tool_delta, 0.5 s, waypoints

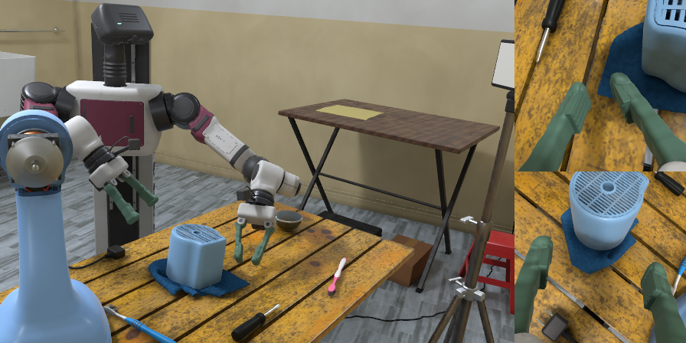R -226 416 968, 70 70 -14, -19 0 -98, 88. L 14 511 949, -16 68 -72, -96 5 26, 22. Camera 568, 2 31 95, 100 -7 0

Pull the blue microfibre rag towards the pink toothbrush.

R500500500500500500500 L505514515530509468493
